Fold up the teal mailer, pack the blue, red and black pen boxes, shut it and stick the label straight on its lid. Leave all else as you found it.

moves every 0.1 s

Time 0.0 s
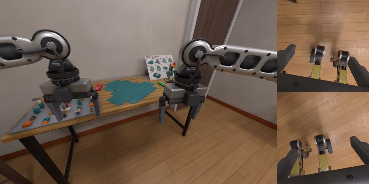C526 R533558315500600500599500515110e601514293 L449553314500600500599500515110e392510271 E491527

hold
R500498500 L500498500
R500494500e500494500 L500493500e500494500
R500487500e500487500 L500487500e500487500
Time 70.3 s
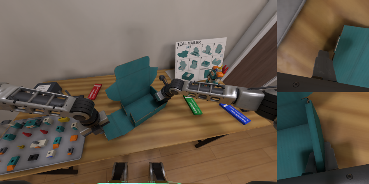C547 R527623351472587540582500557009e599554290 L452621294500600500582500557000e388534286 E500548

L509481505
L511473508
L514470510e508483510
L516472511e511482511
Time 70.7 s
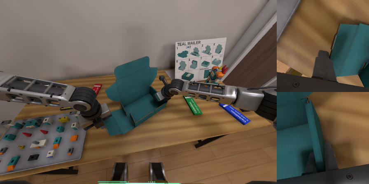C547 R527623351472587540582500557009e599555290 L457610297500600500582500557000e390529288 E500548

L518475513
L520477514
L523479516
L520483514
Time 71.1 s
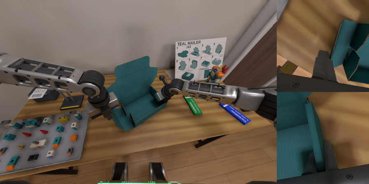C547 R527623351472587540582500557009e599554290 L465600303500600500582500557000e397523294 E500548

L501495501
L480509487
L470520479
L469526479
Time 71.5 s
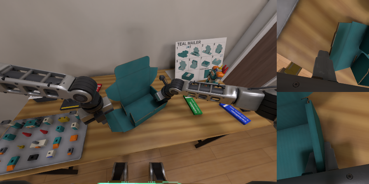C547 R527623351472587540582500557009e599554290 L457604298500600500582500557000e392525289 E500548

L475534483e482515482
L482540487e492516490
L490539493
L495533497
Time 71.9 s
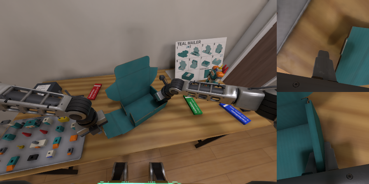C547 R527622351472587540582500557009e599554290 L451621293500600500582500557000e387532284 E500548

L499519499
hold
L500500501
hold
L500500502
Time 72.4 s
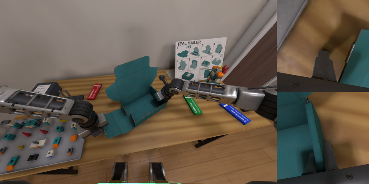C547 R527622351472587540582500557009e599554290 L450624293500600500582500557000e387535284 E500548

L502498510
L504496517
L507490516502500502500
L512484512505500503500
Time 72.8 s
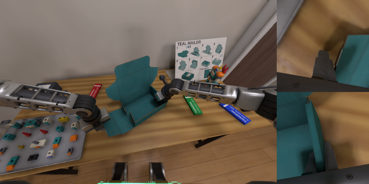C547 R528623351473587540583500556009e599554290 L452621298499600501582501557000e389534287 E500548

R498506499 L519481513506500504500
L523481515506500504500e526490523
L524483517506500505500
L524485518507500505500
